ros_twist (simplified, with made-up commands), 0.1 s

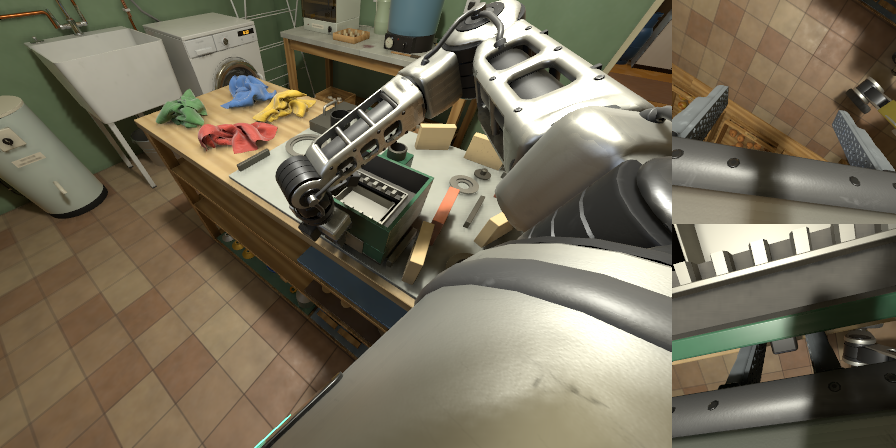R 364 -246 42, 7 -32 -95, -97 -22 0, 40. L 406 239 289, 26 0 -97, -84 -50 -22, 110. Base. Head -38 50. Camera 101 -48 472, 50 -40 -77, -62 -78 0

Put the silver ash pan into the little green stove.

right_twist: {linear: {x: -0.011, y: 0.054, z: 0.186}, angular: {x: 0.00, y: 0.00, z: 0.00}}
right_gripper: {position: 0.040}
left_twist: {linear: {x: 0.000, y: 0.000, z: 0.000}, angular: {x: 0.00, y: 0.00, z: 0.00}}
left_gripper: {position: 0.110}
cmd_vel: {linear: {x: 0.000, y: 0.000}, angular: {z: 0.00}}
head: {pan: 0.00, tilt: 0.00}
